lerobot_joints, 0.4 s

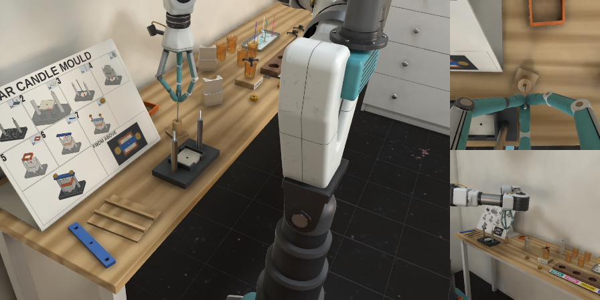R joints 86 55 -81 111 -93 94 -5, 458 -191 123, 0 0 -100, -50 -87 0, 1, tips 0 -7 199, 6 4 199, -6 3 199. Torso joints 329. Base. Camera -131 678 718, 36 -72 -59, -87 -49 6
{"j1.pos": 85.6, "j2.pos": 55.0, "j3.pos": -80.7, "j4.pos": 110.8, "j5.pos": -93.1, "j6.pos": 94.5, "j7.pos": -4.7, "grip.pos": 0, "thumb_x.pos": 0.0, "thumb_y.pos": -6.5, "thumb_z.pos": 198.7, "index_x.pos": 5.7, "index_y.pos": 3.5, "index_z.pos": 199.4, "middle_x.pos": -5.9, "middle_y.pos": 3.3, "middle_z.pos": 199.4, "t1.pos": 328.6, "forward.pos": 0.0, "left.pos": 0.0, "turn_left.pos": 0.0}

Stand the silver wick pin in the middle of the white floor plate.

{"j1.pos": 86.7, "j2.pos": 54.9, "j3.pos": -80.0, "j4.pos": 110.9, "j5.pos": -92.0, "j6.pos": 95.7, "j7.pos": -4.5, "grip.pos": 0, "thumb_x.pos": 0.0, "thumb_y.pos": -3.8, "thumb_z.pos": 197.6, "index_x.pos": 1.4, "index_y.pos": 1.6, "index_z.pos": 197.8, "middle_x.pos": -1.1, "middle_y.pos": -0.3, "middle_z.pos": 197.7, "t1.pos": 328.6, "forward.pos": 0.0, "left.pos": 0.0, "turn_left.pos": 0.0}
